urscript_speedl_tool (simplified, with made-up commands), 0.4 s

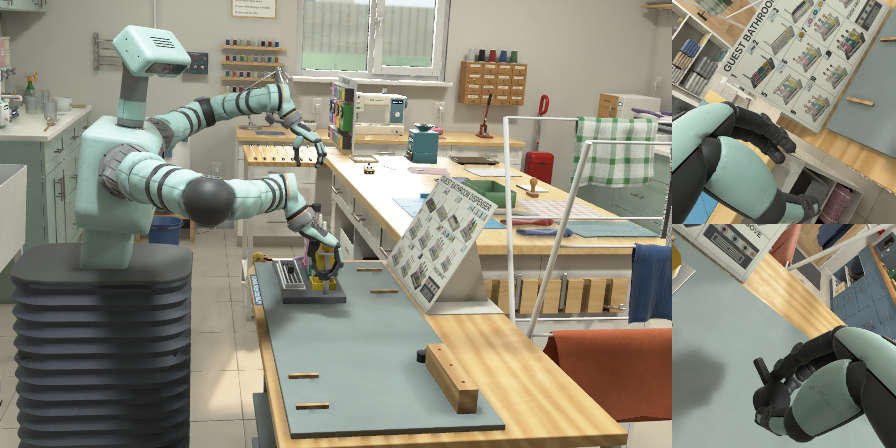R -3 509 1627, 0 100 0, 99 0 -12, 17, tips 13 24 104, 21 53 105, 5 53 105. L -62 358 2156, 0 100 0, -98 0 18, 39, tips 13 -13 104, 20 -65 105, 5 -65 105. Base. Camera 631, 1 24 97, 100 -5 0

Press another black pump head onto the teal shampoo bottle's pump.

right: speedl(in_tool([0.076, -0.013, -0.058, 0.00, 0.01, -0.71]), a=5)
right: rq_move(249)
right: set_thumb([0.000, 0.000, 0.000])
right: set_index([0.000, 0.000, 0.000])
right: set_middle([0.000, 0.000, 0.000])
left: speedl(in_tool([0.000, 0.000, 0.000, 0.00, 0.00, 0.00]), a=5)
left: rq_move(129)
left: set_thumb([0.000, 0.000, 0.000])
left: set_index([0.000, 0.000, 0.000])
left: set_middle([0.000, 0.000, 0.000])
set_base([0.000, 0.000, 0.000])
